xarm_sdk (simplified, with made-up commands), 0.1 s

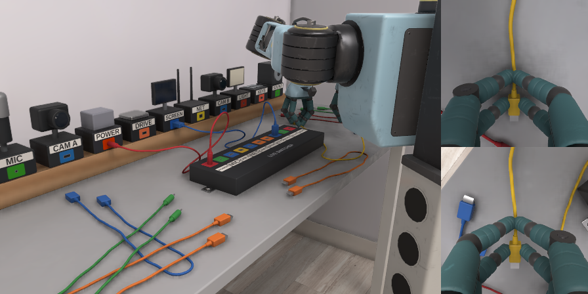R 416 -52 60, -1 0 -100, 4 100 0, 0, tips 19 -5 131, 19 6 131, -19 13 131, -19 -11 131. L 580 35 15, 0 0 -100, -10 100 0, 0, tips 18 3 131, 19 -6 131, -19 -12 130, -19 12 130. Base. Camera -653 553 369, 93 -20 -32, -21 -98 0
right.set_servo_cartesian([416.0, -52.0, 60.2, -179.9, -0.3, 177.8])
right.set_gripper_position(0)
right.move_thumb(18.9, -4.7, 131.4)
right.move_index(18.6, 6.1, 131.3)
right.move_middle(-18.6, 12.5, 130.9)
right.move_ring(-18.6, -11.4, 130.8)
left.set_servo_cartesian([580.5, 35.3, 15.2, 179.9, -0.1, -174.3])
left.set_gripper_position(0)
left.move_thumb(18.0, 3.5, 131.0)
left.move_index(18.6, -6.5, 131.4)
left.move_middle(-18.6, -12.3, 130.2)
left.move_ring(-18.6, 11.6, 130.0)
base.move(0.0, 0.0, 0.0)

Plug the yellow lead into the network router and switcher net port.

right.set_servo_cartesian([416.0, -52.1, 60.3, -179.9, -0.3, 177.8])
right.move_thumb(18.0, 29.5, 104.4)
right.move_index(18.6, -38.9, 88.2)
right.move_middle(-18.6, -32.9, 91.1)
right.move_ring(-18.6, 33.5, 91.0)
left.set_servo_cartesian([580.8, 34.9, 17.4, 179.9, 0.0, -174.3])
left.move_thumb(18.2, -30.2, 104.5)
left.move_index(18.6, 38.9, 87.4)
left.move_middle(-18.6, 31.1, 92.9)
left.move_ring(-18.6, -31.0, 93.4)
base.move(-0.1, 0.1, 0.0)
